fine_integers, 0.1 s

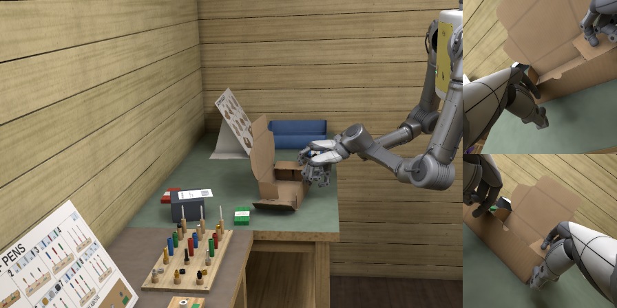R 571 -165 61, 49 10 -86, 85 16 50, 27, tips 15 21 122, 17 81 123, 7 47 80, -11 43 71. L 540 1 50, 20 4 -98, -97 -14 -21, 11, tips 17 -31 122, 18 -70 123, 7 -47 80, -11 -43 71. Base. Camera 500 1900 720, 17 -95 -27, -99 -16 -5
57147,-16499,6101,17501,21209,5742,2741,1475,2052,12220,1656,8097,12302,685,4727,8029,-1059,4317,7143,54000,132,5005,-22497,19445,-1968,1073,1652,-3133,12211,1805,-6978,12338,665,-4673,8025,-1062,-4324,7144,0,0,0

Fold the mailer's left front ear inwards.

57095,-16567,5859,17537,21248,5688,2536,1432,2132,12201,1648,7799,12260,686,4728,8040,-1059,4323,7177,53957,92,6487,-22510,19446,-1960,1108,1633,-3141,12214,1760,-7011,12354,655,-4723,8015,-1062,-4324,7177,0,6,1
